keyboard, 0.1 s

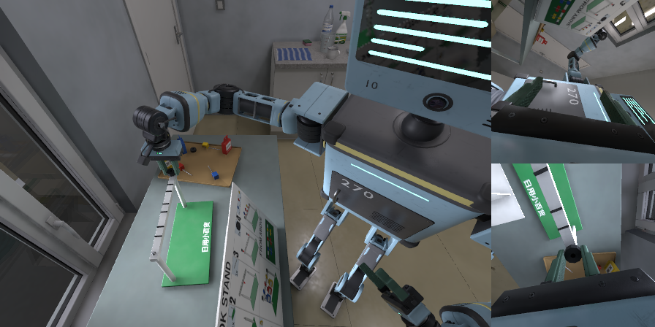R -271 551 521, 1 100 1, -100 1 4, 29. L 325 638 218, -62 -28 73, -13 -89 -45, 110. Base. Camera 773, -2 71 71, 100 3 0

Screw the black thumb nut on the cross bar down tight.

R> e13 x29
